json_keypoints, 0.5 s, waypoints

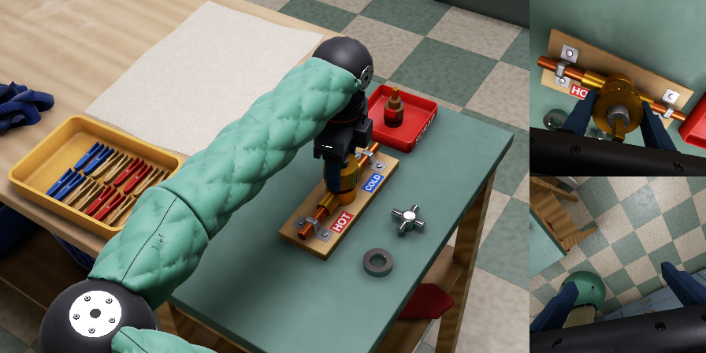R 674 -586 295, 0 0 -100, 0 -100 0, 110. L 734 -39 77, 0 1 -100, 47 -88 -1, 55. Base. Camera 125 490 943, 58 -36 -73, -60 -80 -8
{"right": {"points": [673.8, -586.2, 415.3, 673.6, -521.0, 295.4, 673.7, -651.0, 295.2]}, "left": {"points": [734.9, -40.0, 196.6, 751.9, -72.3, 76.3, 716.9, -6.4, 76.8]}, "base": [0.0, 0.0, 0.000]}

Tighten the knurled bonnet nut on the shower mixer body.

{"right": {"points": [674.1, -586.3, 415.2, 673.8, -521.0, 295.4, 673.9, -651.0, 295.1]}, "left": {"points": [735.5, -39.9, 196.1, 742.4, -70.6, 75.8, 727.9, -7.6, 76.3]}}
